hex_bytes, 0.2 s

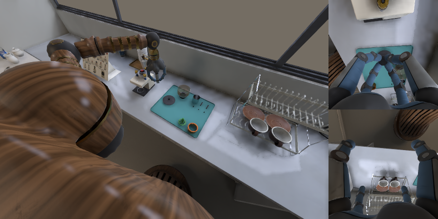R 574 351 -71, 0 100 0, -30 0 95, 195, tips 0 -110 179, 109 0 179, 0 109 179, -109 0 179. L -53 563 678, 5 100 5, -12 -5 99, 19, tips 0 19 178, 20 0 178, 0 -19 178, -19 0 179. Base. Camera 1654, 0 82 57, 100 0 0

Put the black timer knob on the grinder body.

8058037FD800800800000800800800800800800800800800800800800A0C90778B7FD81A7A0F9E800800800800800800800800800800800800800800800
